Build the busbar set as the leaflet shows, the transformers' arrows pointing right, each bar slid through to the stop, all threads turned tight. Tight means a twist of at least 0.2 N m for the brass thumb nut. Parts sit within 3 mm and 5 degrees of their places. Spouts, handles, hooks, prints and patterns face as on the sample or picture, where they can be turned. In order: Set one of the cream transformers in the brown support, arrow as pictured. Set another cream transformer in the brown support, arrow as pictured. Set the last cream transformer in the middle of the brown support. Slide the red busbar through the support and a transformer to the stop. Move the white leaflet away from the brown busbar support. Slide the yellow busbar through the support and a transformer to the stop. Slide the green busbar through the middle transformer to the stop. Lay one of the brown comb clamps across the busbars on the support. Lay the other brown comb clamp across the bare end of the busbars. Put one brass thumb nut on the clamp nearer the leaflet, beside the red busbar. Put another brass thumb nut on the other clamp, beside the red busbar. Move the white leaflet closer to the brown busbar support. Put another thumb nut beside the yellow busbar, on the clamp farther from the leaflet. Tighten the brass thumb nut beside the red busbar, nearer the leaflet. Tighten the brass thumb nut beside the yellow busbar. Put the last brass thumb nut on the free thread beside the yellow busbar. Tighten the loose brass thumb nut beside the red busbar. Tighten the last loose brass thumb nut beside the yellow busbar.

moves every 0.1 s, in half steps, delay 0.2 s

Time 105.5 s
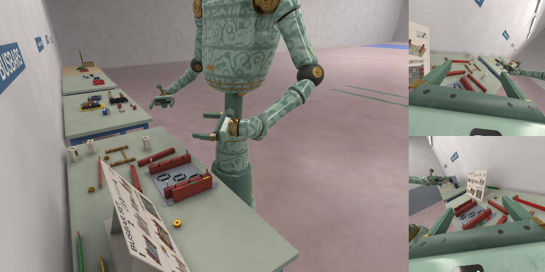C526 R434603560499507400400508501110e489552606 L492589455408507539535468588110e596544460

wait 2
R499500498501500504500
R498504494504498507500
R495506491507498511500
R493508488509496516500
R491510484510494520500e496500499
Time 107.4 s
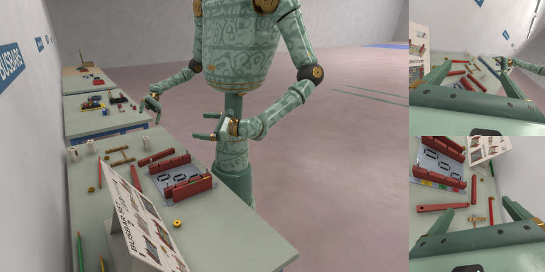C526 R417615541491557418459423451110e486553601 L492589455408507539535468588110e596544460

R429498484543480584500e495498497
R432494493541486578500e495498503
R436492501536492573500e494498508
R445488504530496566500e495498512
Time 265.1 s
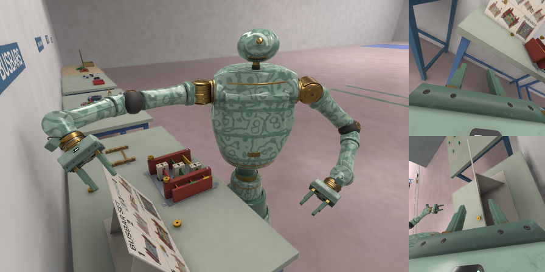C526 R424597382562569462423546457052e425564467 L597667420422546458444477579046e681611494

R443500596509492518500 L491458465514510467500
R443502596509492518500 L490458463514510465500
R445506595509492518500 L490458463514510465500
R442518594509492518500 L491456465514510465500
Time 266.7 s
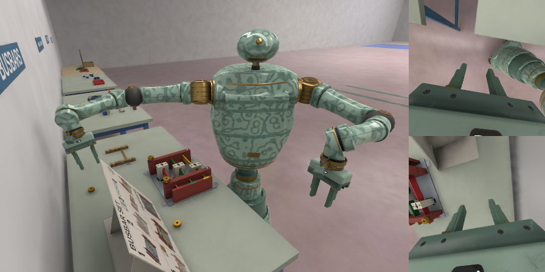C526 R376634449520598491415513449052e417573505 L590630390497600499458500591046e650579432

R460586536507494519500 L500498500500414500500
R465574530505496517500 L501500502498396501500
R471560524504498514500 L502500501500392500500
R479540516503498510500 L500500500500392500500e499514502
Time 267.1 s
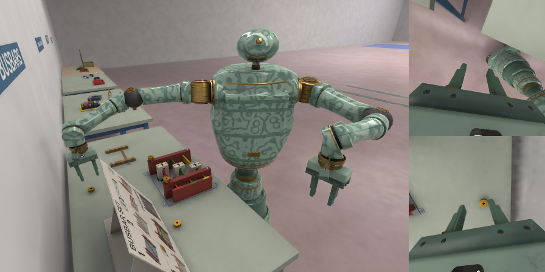C526 R368654457507600498416504445052e417573500 L590629389501600500423501564046e648581431

R486524510502498506500 L500500500500398500500e500502500
R493512506 L501500502500436500500
hold
hold
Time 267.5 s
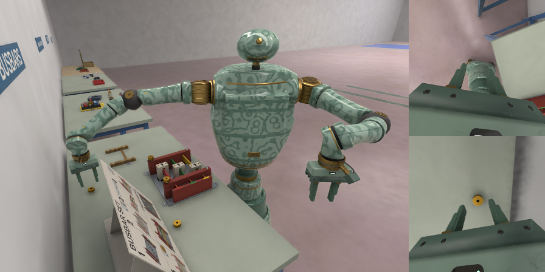C526 R363662461501600500417500444052e417573495 L590629389501600500400501493046e647583431

hold
R500508500500498500500
R500520500500496500500
R500532500501496502500
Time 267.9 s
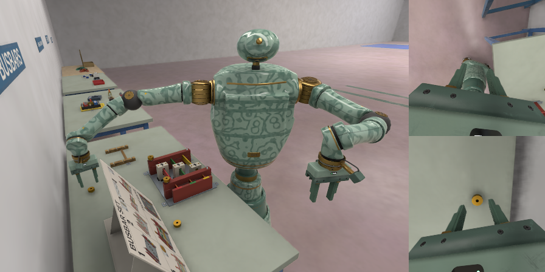C526 R363663461501600499417500444052e417574494 L590629389501600500401501490046e647583431

R500540500
R500534500500498500500
R500522500
R500510500
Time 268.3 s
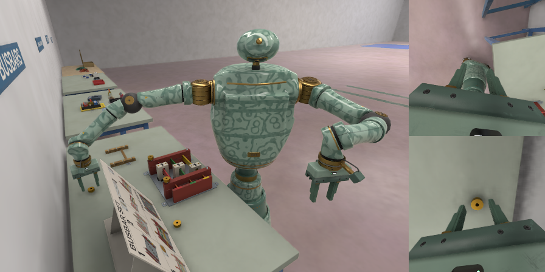C526 R363670461500600500418500442052e419578488 L590629389501600500400501490046e647583431

hold
hold
R502498499500500500460
R500500500500500500460
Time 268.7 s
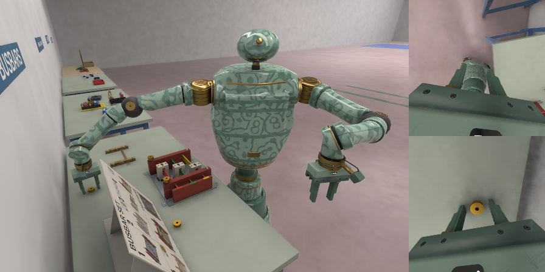C526 R363672461500600500419500442052e419579487 L590629389501600500400501490046e647583431

R501500502500500500460
R501500502500500500490
R500500500500500500490
R500500500500500500490
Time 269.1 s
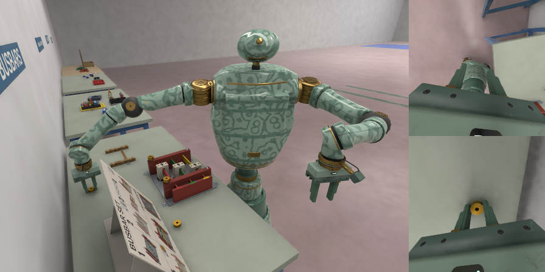C526 R363672460500600500419500442027e419579487 L590629389501600500400501490046e647583431

hold
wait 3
R502490501500498500500e494494516
R504478501500496500500e491484527
R507460502500492500500e489474544
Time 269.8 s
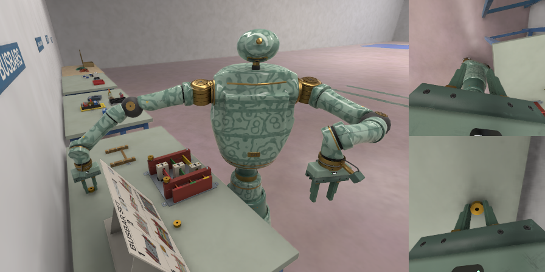C526 R363672460500600500419500441027e419578488 L590629389501600500400501490046e647583431

R517446502500488500500
R543438505499484498500
R566438507499480498500
R581446507500478500500e506484594 Le500500500
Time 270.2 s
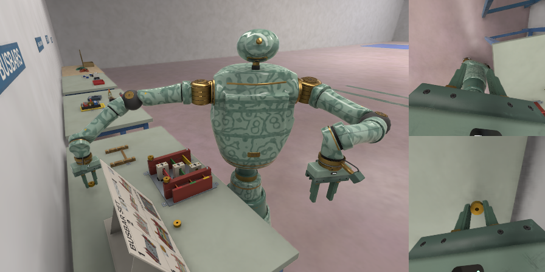C526 R368661461501600500425500434027e417573503 L590629389501600500400501490046e647583431

R591458509502478499500e509484574
R600470509502478499500
R602476510501478498500
R604482511501478498500
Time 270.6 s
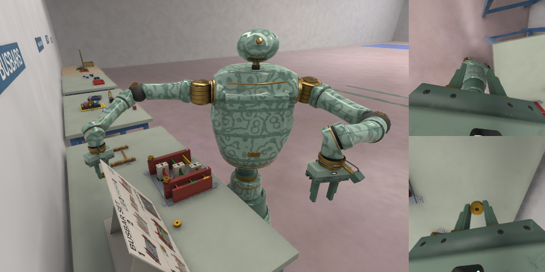C526 R388651462499600499436499423027e419570522 L590629389501600500400501490046e647583431

R606486509501476498500e511492532
R605488505501476498500e508498523
R604488503501478498500
R605486497501478498500
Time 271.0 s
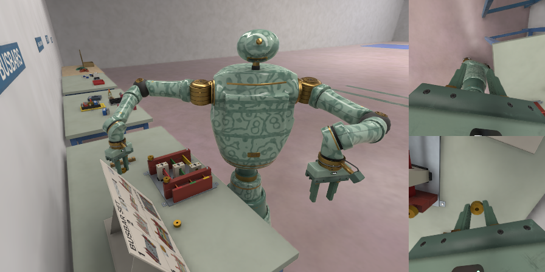C526 R410647463499600499451499413027e421568530 L590629389501600500400501490046e647583431

R605486491501478498500
R603486483501478498500e491502473
R602484477501478498500e487510460
R600482471501478498500e485512442
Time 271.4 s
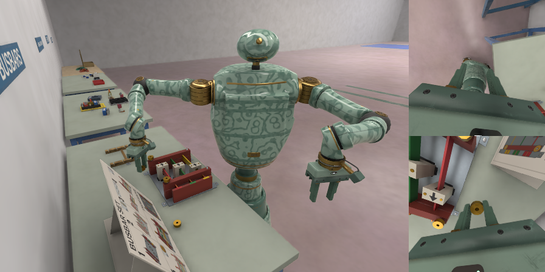C526 R432644460499600499466499406027e421567528 L590629389501600500400501490046e647583431

R596482466501476498500
R592480459501476498500
R588478452502478499500
R584478449500480500500
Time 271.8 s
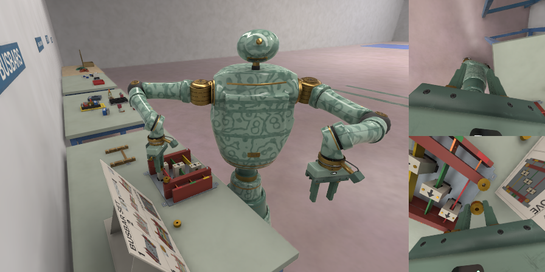C526 R453639452500600500483500402027e417569512 L590629389501600500400501490046e647583431

R579480448499480498500
R566482451499482498500
R551484459500486500500
R534488472500490500500
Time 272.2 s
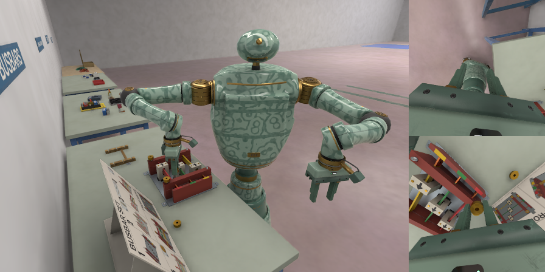C526 R470635440500600500498500400027e418571489 L590629389501600500400501490046e647583431

R521492484499494498500
R509496494
hold
hold
